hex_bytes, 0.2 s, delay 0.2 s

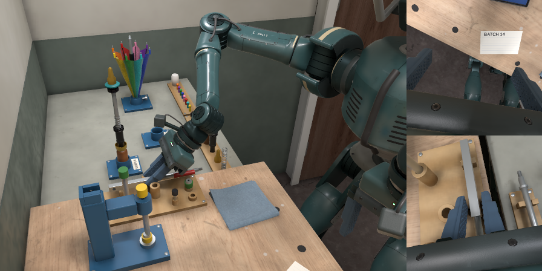R -124 599 678, -68 70 -21, -31 -1 95, 21. L 252 410 309, 0 100 0, -55 0 83, 110. Base. Camera 1440, 1 57 82, 100 -1 0

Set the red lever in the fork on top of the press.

800800800800800800FFF800800800800800800000800800800
